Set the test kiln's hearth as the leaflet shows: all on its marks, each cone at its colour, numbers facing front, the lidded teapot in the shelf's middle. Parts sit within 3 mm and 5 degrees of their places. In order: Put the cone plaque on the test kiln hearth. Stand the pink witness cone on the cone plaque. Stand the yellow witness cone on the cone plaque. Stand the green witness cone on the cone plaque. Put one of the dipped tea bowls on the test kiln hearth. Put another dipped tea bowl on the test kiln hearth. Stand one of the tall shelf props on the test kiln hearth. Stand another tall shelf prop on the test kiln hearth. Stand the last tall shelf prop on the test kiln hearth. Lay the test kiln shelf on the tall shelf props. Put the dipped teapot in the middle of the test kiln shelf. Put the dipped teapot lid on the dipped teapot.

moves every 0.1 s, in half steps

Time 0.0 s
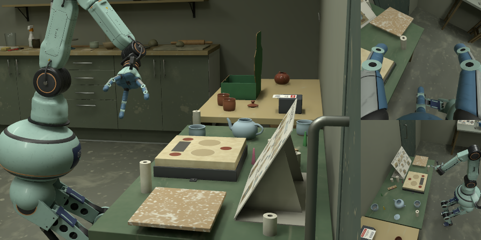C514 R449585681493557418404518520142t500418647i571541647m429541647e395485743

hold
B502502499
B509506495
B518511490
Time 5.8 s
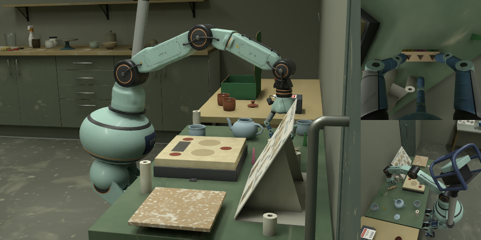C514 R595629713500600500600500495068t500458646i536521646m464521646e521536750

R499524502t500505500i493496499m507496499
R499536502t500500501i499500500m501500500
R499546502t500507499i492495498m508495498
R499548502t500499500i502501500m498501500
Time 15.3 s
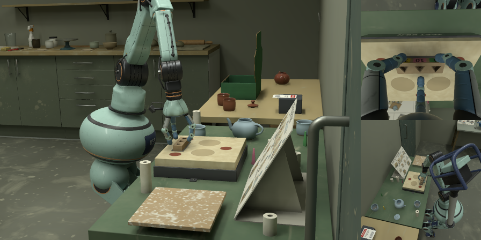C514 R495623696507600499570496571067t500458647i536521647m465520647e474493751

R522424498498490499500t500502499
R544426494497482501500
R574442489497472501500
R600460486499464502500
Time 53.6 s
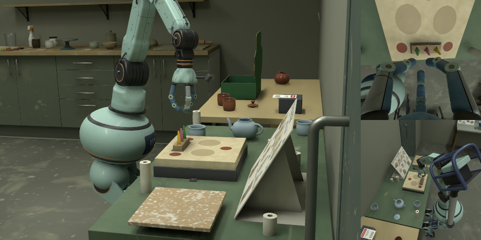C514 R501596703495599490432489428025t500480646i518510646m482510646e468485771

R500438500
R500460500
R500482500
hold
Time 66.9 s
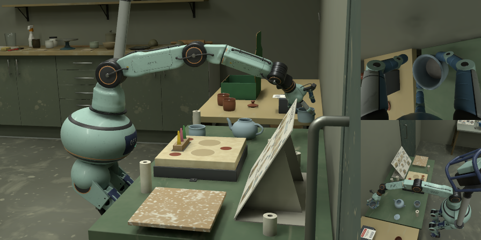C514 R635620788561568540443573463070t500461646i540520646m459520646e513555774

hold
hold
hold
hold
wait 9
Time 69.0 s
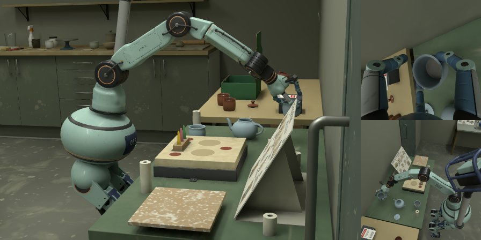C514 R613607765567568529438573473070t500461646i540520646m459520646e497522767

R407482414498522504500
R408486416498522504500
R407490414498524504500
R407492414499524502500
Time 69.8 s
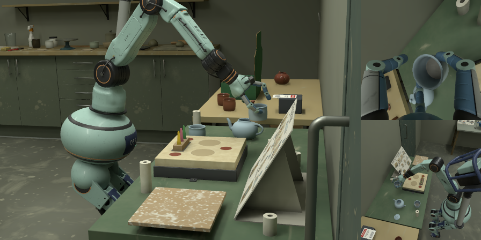C514 R573602726571570502430572497070t500461646i540520646m459520646e474501762

R408500412498526504500
R408502412499526502500
R410504413501526503500
R412506414501524503500
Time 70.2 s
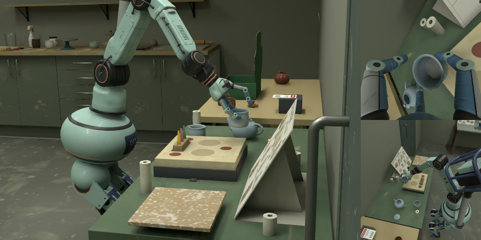C514 R553603707570571488430570510070t500461646i540520646m459520646e466497759

R412510414499522502500
R411514415499522502500
R415516417499520502500
R422518425498516504500
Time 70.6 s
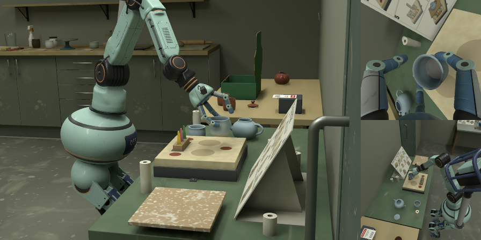C514 R533606687566571478432570521070t500461646i540520646m459520646e461497753

R434520436499512502500
R447524450499510502500
R462524465499508502500
R476522476500506500500
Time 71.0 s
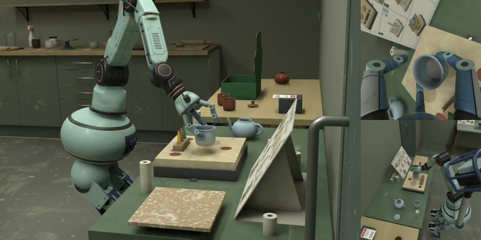C514 R521611676564572472433569526070t500461646i540520646m459520646e459500746

R487518486500504500500
R492514494
hold
hold
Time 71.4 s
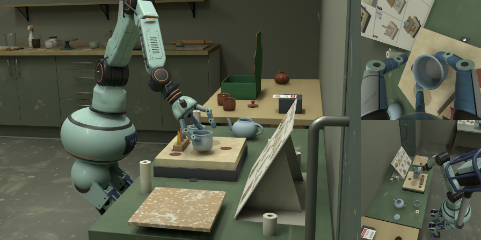C514 R519614674563572471433569528070t500461646i540520646m459520646e459501743

hold
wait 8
R501502498
R501506498501500503500
R501510498
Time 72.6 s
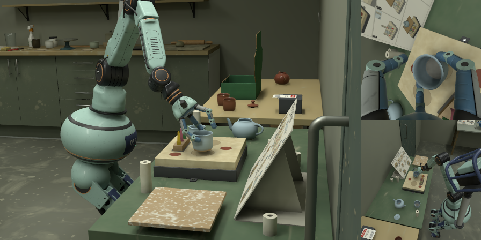C514 R519614674563573472433569528070t500461646i540520646m459520646e459502743

R501510498502500501500
R501510498502500501500
R500510500
R500508500
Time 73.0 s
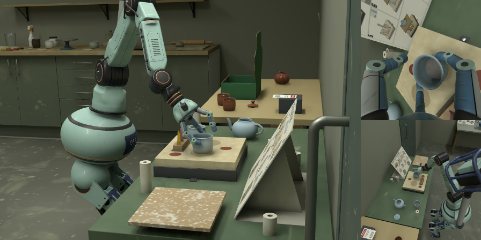C514 R519617673562573472432568528070t500461646i540520646m459520646e460503742

R500506500
hold
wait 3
Rt500498500i493499499m508499499
Rt500490501i500504500m500504500
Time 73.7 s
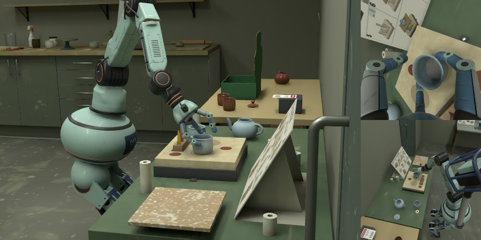C514 R519618673562573472432568528070t500461646i540520646m459520646e461503741

Rt500484501i508508500m493508500
Rt500485500i509508500m492509500
Rt500491500i509507500m492507500
Ri504503500m496503500
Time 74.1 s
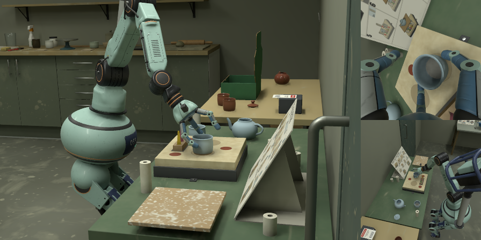C514 R519618673562573472432568528097t500443647i549528647m451529646e461503741

hold
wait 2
R495492502t500498500i502501500m498501500
R487482507
R476464512
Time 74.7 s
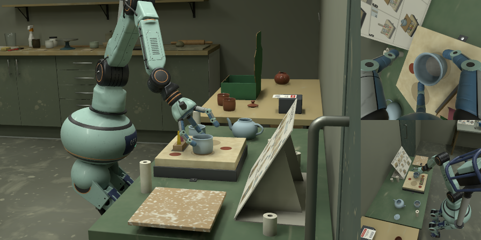C514 R518615674562573472432568528101t500441647i551529647m449530646e459502743

R466452518
R460442533497496501500
R458444550496490503500
R464452574495480506500
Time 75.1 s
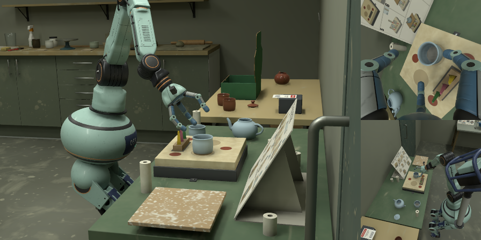C514 R509602683563573473430568523102t500441647i551530647m449530646e452493754

R472466593495472506500
R481482605494464508500
R491494613494458508500
R496504615495450509500
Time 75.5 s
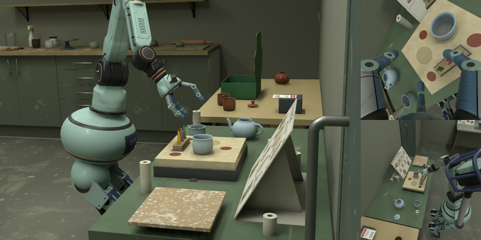C514 R505599703564575484424565502102t500441647i551530647m449530646e446486768

R500510617496446507500
R502516614497442505500
R505518608499440506500
R506524605502440505500
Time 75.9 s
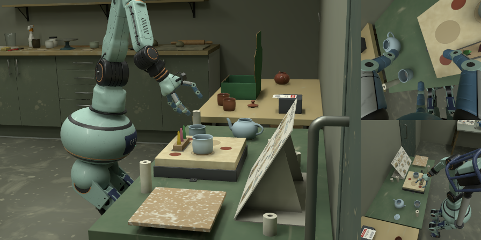C514 R505602732561578512429561464102t500441647i551530647m449530646e445485774

R509528604504440505500
R511532600507440504500
R513538597508442502500
R515544589510444503500
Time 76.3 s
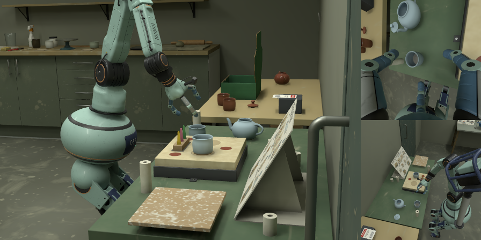C514 R507608752550579536445561442102t500441647i551530647m449530646e450487771

R514546577513450505500
R513546561513460505500
R512540547512470504500
R508530531508480502500
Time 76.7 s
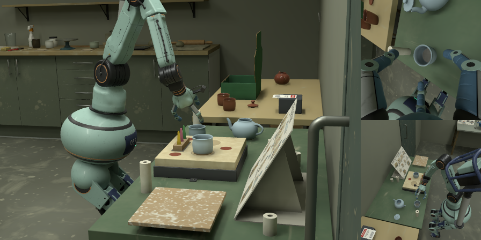C514 R509619767532576556464565433102t500441647i551530647m449530646e461493763

R505520516504490502500
R503510506502496501500
hold
hold
hold
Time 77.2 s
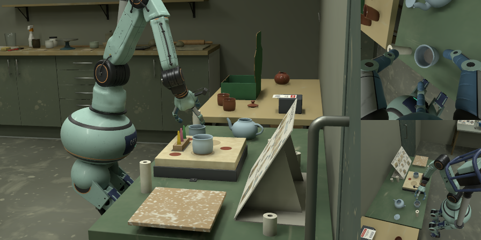C514 R510621768530576558466565433102t500441647i551530647m449530646e465495762

R503506508t500504500i497498500m504498500
R508512515t500508500i492495500m509495500
R510520523500498500500t500503500i497498500m503498500
R514526530t500498500i501501500m498500500
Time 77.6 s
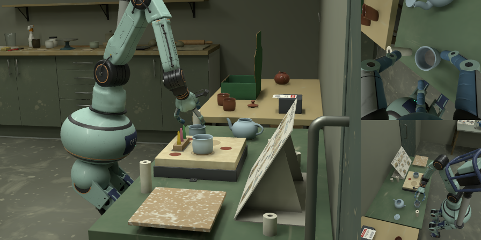C514 R511623772529576559466565433090t500447647i546527647m455527646e467497761

R516532531m496502500
R513534527t500498500
R511530522
R510526519
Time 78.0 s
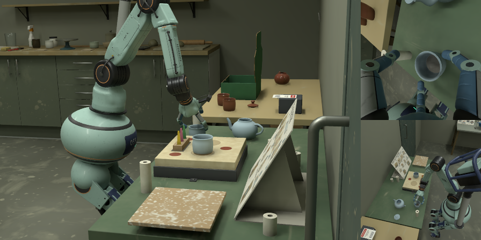C514 R514630778529576559466565432097t500443647i549529647m451528646e473501761

R508520515
R505514512
R503510508
R502506505
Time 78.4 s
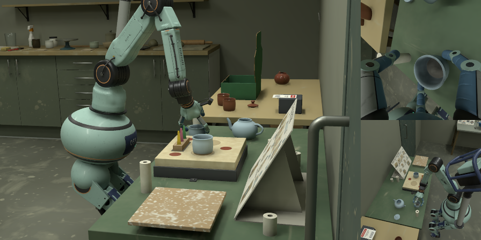C514 R515634781529576559466565432098t500443647i549529647m451528646e476503761

hold
hold
hold
Rt500513500i490494500m511494500
hold
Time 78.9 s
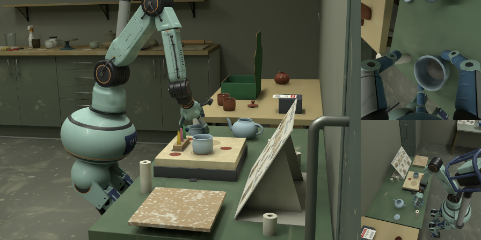C514 R515634781529576559466565432093t500446647i547528647m453527647e477503761

Rt500511500i490494500m510494500
Rt500499500i499499500m501500500
Rt500500499i495498499m504498499
Rt500504499i491495499m509495499
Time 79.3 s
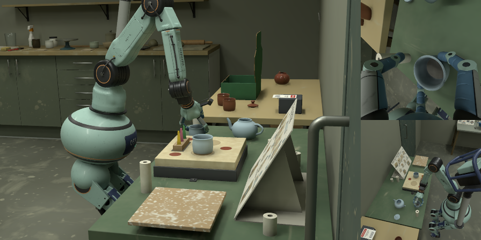C514 R515634781529576559466565432079t500454647i542524647m459524647e477503761

Rt500507499i489494498m511494498
hold
hold
hold
Rm510497499
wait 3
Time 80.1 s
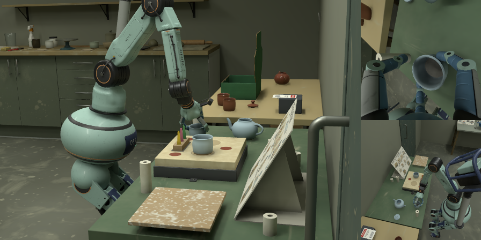C514 R515634781529576559466566432071t500461646i541520646m460520646e477503761

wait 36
R500496500
R500492500
R500482500
R500470500
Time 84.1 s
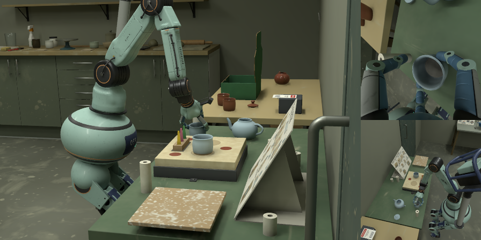C514 R515632781529576559466565432071t500461646i541520646m460520646e475502762

R500460500
R500454500
R500456500
R500468500
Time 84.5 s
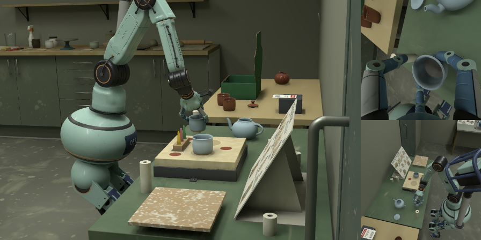C514 R515624781529576558466565432071t500461646i541520646m460520646e468496766

R499480502
R500490500
hold
hold
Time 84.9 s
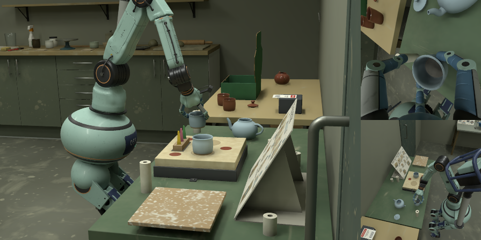C514 R515620781529576558466565432071t500461646i541520646m460520646e466494767

hold
hold
hold
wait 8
R500484491500506500500
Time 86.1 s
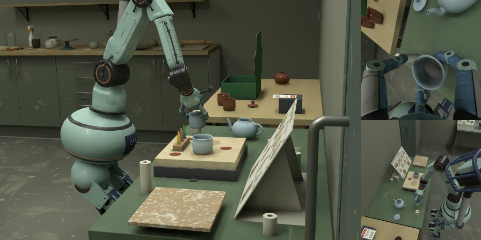C514 R515620781530576558466565433071t500461646i541520646m460520646e466495767

R504468479500512500500
R506454458498520499500
R510446438497528501500
R511448418499536502500
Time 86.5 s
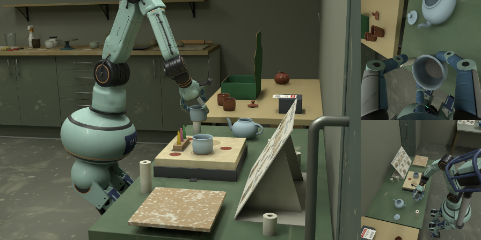C514 R517610770539576551454565439071t500461646i541520646m460520646e458490770

R513458405499542502500
R514470395496548503500
R515478393496550503500
R515486393498552504500
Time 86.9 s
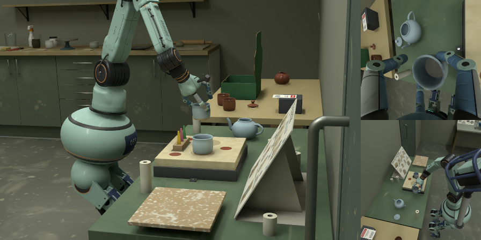C514 R521604746553578534434563459071t500461646i541520646m460520646e453488770

R516494391498554504500
R516502391496552503500
R515508393496550503500
R515514402499544502500
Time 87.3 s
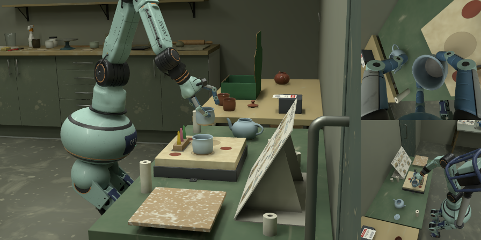C514 R525604722560579512422561486071t500461646i541520646m460520646e454490765

R513522410499538502500
R511526427497530501500
R508528446497522501500
R505530464499516502500
